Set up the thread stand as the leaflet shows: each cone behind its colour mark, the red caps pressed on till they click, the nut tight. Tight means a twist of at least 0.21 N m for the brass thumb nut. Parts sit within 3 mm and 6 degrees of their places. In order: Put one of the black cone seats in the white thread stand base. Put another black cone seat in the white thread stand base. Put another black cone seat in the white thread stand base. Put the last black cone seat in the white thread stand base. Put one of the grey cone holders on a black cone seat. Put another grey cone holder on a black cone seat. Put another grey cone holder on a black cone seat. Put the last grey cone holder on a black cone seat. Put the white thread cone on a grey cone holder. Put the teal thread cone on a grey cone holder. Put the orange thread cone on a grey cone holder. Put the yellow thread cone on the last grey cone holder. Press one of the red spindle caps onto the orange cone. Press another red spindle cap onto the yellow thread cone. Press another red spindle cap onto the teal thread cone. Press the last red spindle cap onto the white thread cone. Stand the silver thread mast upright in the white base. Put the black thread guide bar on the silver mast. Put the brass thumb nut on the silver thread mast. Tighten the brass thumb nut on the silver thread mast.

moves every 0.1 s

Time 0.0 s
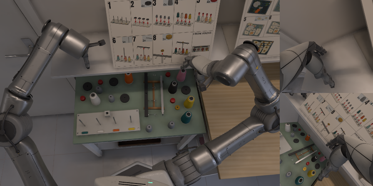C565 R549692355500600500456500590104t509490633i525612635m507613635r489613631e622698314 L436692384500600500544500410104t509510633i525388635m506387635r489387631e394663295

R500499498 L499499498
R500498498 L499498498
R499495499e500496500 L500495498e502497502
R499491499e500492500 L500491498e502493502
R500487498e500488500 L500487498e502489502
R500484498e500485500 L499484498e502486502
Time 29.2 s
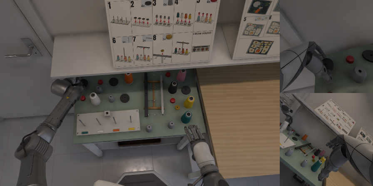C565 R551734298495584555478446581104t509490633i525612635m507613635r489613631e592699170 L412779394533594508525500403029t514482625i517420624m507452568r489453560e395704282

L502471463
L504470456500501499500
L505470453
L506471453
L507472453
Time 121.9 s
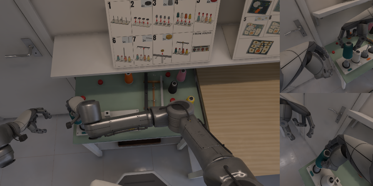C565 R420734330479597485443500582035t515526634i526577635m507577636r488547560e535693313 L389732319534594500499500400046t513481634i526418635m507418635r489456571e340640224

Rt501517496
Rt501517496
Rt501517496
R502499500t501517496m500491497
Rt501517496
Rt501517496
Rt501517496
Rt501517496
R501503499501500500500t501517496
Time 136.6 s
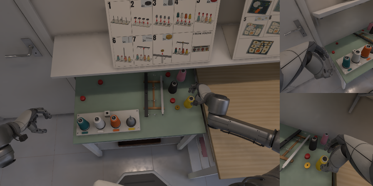C565 R564758361474596503509499600052t513516634i526585635m506585636r489544571e633679274 L389732319534594500499500400046t513481634i526418635m507418635r489456571e340640225

R504501500
hold
hold
hold
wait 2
R499500499
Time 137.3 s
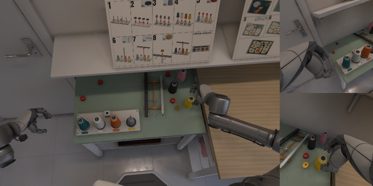C565 R565758361475597503510500599052t513516634i526585635m506585636r489544571e633679274 L389732319534594500499500400046t513481634i526418635m507418635r489456571e340640225

hold
R500500499
hold
hold
R500506499
R500514499
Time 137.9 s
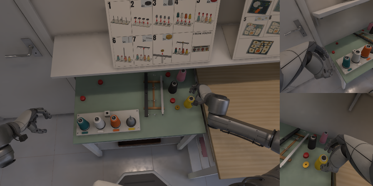C565 R565759361475597503510500599052t513516634i526585635m506585636r489544571e633680274 L389732319534594500499500400046t513481634i526418635m507418635r489456571e340640225

R500518499
R500519499t500502500i500498500m500498500
R500517499t501505500i500495500m500494500
R501514499t501508500i500492500m500491500
R500507499t502510500i500490500m500490500
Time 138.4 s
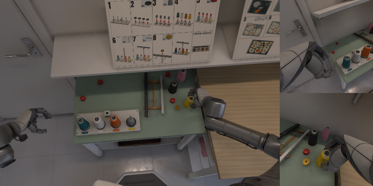C565 R565770361475597503510500599040t514522634i526579635m506578636r489544571e629686272 L389732319534594500499500400046t513481634i526418635m507418635r489456571e340640225

Rt502510500i500493500m500498499
Rt500503500i499499500m500498499
R501500499t500509498i499498499m500495498r500500497
Rt501515496i499493498m500491497
Rt501514496r500500497
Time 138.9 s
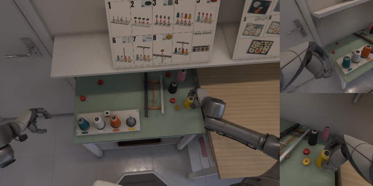C565 R565770361475597503510500599035t514525634i526576635m506576635r489544568e629687272 L389732319534594500499500400046t513481634i526418635m507418635r489456571e340640225

Rt501516496i499491498m500490497r500500497
Rt501516496r500500497
R500498499t501516497m500490498r500500497
R496492498t501516497r500501497e502493505
R491485497t501516496r500501497e503490507
R480479493t501517496m500491497r500501497e500494507
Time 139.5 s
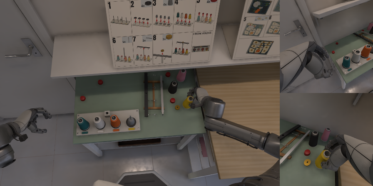C565 R564767361475597503510499599034t514525634i526575635m507575635r489544564e630685273 L389732319534594500499500400046t513481634i526418635m507418635r489456571e340640225

R468476489t501517496r500501497
R460475486t501517496
R457476485499499500500t501517496r500501499
R456476485t501517496
R455477486t501517496r500501500e482510517
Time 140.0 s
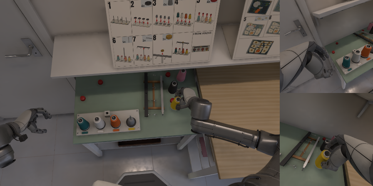C565 R545755355475597502510500600034t514525634i526575635m507575635r489546560e625688278 L389732319534594500499500400046t513481634i526418635m507418635r489456571e340640225

R456478485t501517496e480511519
R456477485t501517496e477512519
R456478484t501517496e473514519
R455479484t501517496e469514520
R455479484500500501500t501517496e466515520
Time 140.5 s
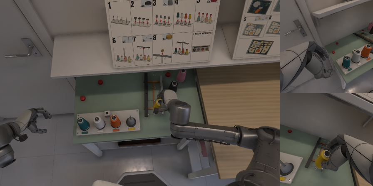C565 R517742346475597502510500600034t514525634i526575635m507575635r489547560e612695288 L389732319534594500499500400046t513481634i526418635m507418635r489456571e340640225

R455480484t501517496e462514520
R455482484t501517496e459514520
R455483483t500517496e456513519
R457486483t500517496e455512515
R461490485t500517496e458510511
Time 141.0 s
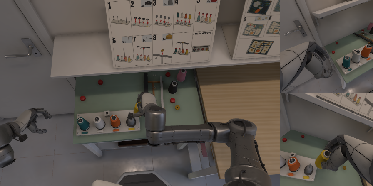C565 R493733338474597503510500599034t514525634i526575635m507575635r489547560e589703298 L389732319534594500499500400046t513481634i526418635m507418635r489456571e340640225

R472499488t500517496e469508506
R484506492t500517496
R494505497t500517496
Rt500517496
Rt500517496
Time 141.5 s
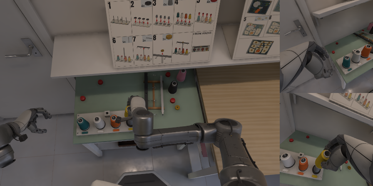C565 R484734335474597502510500600034t514525634i526575635m507575635r489547560e581706299 L389732319534594500499500400046t513481634i526418635m507418635r489456571e340640225

Rt500517496
Rt500517496
Rt500517496
Rt500517496
Rt500517496
R502499499t500517496
Rt500517496
R502499499t500517496
Rt500517496
